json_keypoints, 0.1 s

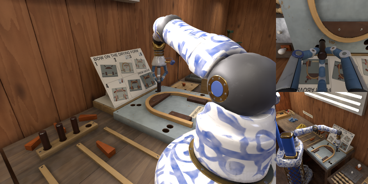R 17 -642 130, 0 0 -100, 98 18 0, 18, tips 0 -16 145, 15 9 146, -14 9 146. Base. Camera 283 223 414, -13 -92 -37, -98 17 -6
{"arm": {"points": [17.7, -642.4, 250.5, -1.1, -645.8, 130.5, 35.9, -639.1, 130.4], "thumb": [0.0, -16.1, 145.4], "index": [14.9, 9.1, 145.8], "middle": [-14.4, 8.7, 145.6]}, "base": [0.0, 0.0, 0.000]}

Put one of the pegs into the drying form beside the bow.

{"arm": {"points": [19.1, -641.9, 239.2, -4.4, -645.7, 119.3, 41.0, -637.4, 119.0], "thumb": [0.0, 14.1, 125.3], "index": [-21.3, -13.6, 112.8], "middle": [21.1, -12.7, 114.3]}, "base": [0.0, 0.0, 0.001]}
